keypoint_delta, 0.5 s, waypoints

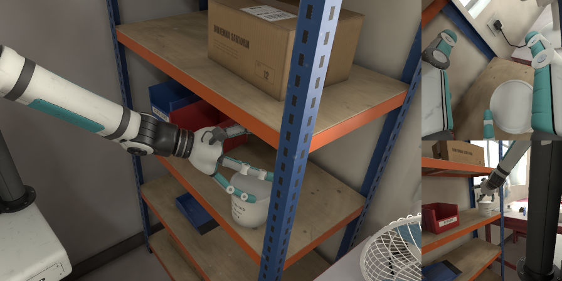R 102 451 569, 95 31 6, -31 95 -1, 148, tips 0 -87 147, 81 -26 149, 52 64 149, -51 57 151, -79 -26 149. Camera 947, 0 57 82, 100 -1 0

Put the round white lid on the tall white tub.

R497513500503495500497508498t500499500i500500499m497505500r501512497l500500500
